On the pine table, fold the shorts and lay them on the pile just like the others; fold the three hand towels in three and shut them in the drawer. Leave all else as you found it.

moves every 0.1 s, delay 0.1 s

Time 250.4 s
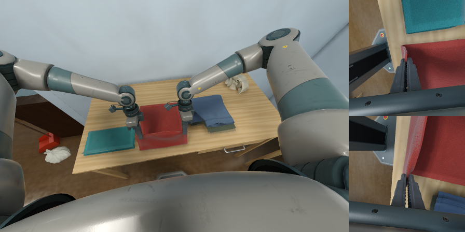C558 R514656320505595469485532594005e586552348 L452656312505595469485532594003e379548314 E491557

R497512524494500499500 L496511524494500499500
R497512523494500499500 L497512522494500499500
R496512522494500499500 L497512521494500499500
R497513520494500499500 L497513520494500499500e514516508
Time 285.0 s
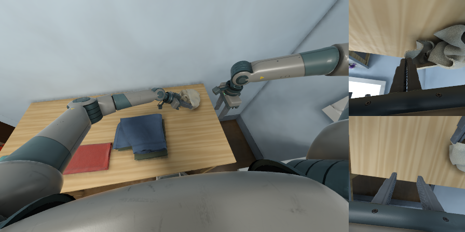C558 R562638341500600499484500599050e637539316 L529662371579560512467525591003e408598316 E491557

L496491480485489499500
L497491477485489499500
L497492475485489499500e490482505
L497493473486488499500e489483504
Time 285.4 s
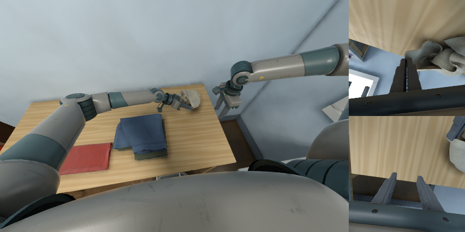C558 R562638341500600499484500599050e637539316 L528659365578561512457539582003e405593317 E491557

L497493471486488499500e489486502
L497494469485488499500e490493499
L497494468485488499500
L497496467485488499500
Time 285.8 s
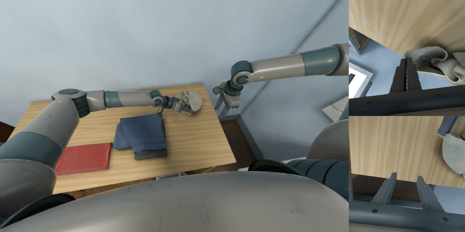C558 R562638341500600499484500599050e637539316 L527658357577563513447550569003e401588318 E491557

L497497467485489499500
L497497467485489499500
L497497468485489499500
L497498469487489499500
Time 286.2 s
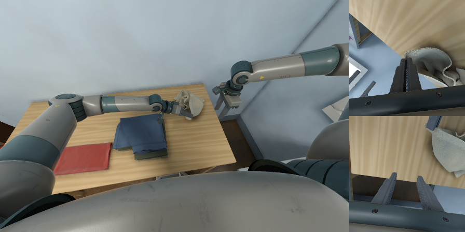C558 R562638341500600499484500599050e637539316 L526657348576564512440561553003e397591315 E491557

L498498470489491499500
L498499470490492499500
L498500470491493499500
L498500469491493499500
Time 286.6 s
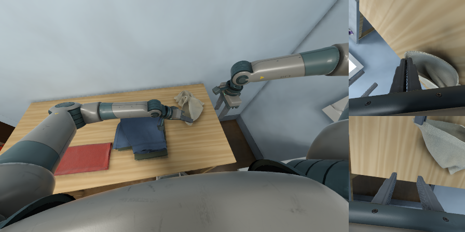C558 R562638341500600499484500599050e637539316 L526657338575565512436567538003e394598310 E491557

L498501468492493499500
L498501468491493499500
L498501468491493499500e495519483
L498501468491492499500e496519483
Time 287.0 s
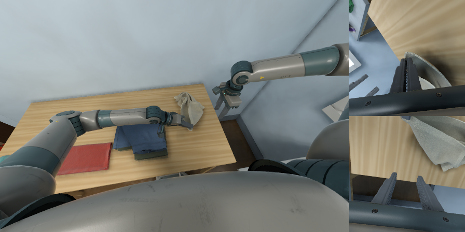C558 R562638342500600499484500599050e637539316 L526657329575565511434571527003e392605304 E491557

L498502467491493499500
L498503467491493499500
L498503467492493499500
L498504466492493500500
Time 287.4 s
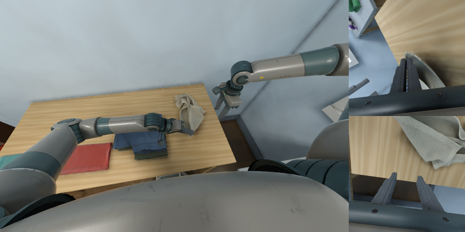C558 R562638342500600499484500599050e637540316 L525658319575566511433573515003e391611299 E491557

L498504466492493500500
L499504465491493499500
L499505466491493499500
L499505465491493499500e500521477
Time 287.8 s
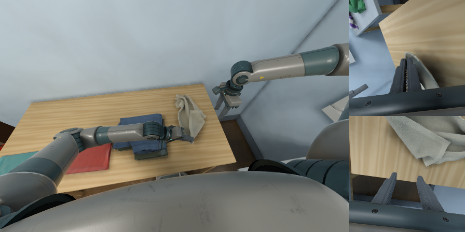C558 R562638342500600499484500599050e637540316 L525660309574566511433574503003e391619292 E491557

L499506466492493499500e501519478
L499504474494495500500e501514483
L499502484496497500500e500507490
Le500502497
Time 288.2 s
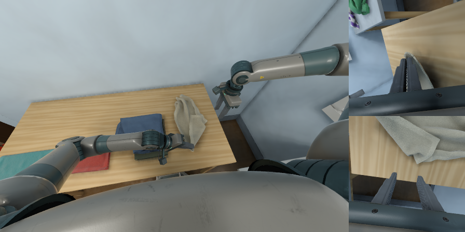C558 R562638342500600500484500599050e637540317 L525661300574567510434574492003e391625285 E491557

hold
hold
hold
R494503501500494500500
R489508504500488500497
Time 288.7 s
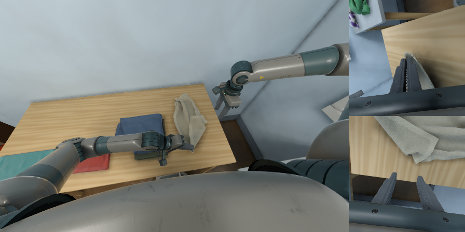C558 R562638342500600499484500599050e637539316 L525662299574567510434574491003e391626283 E491557

R485513506500483500500
R483514507500481500500
R483515507501480500500
R483514507501480500500
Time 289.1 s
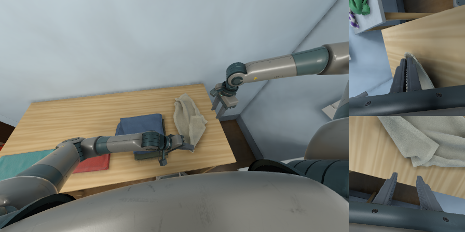C558 R559642344500600499470501595047e633541321 L525662299574567510434574491003e391626284 E491557

R483515506501480500500
R482514507500480500497e479503519
R482515507500480500500
R482514507500480500500
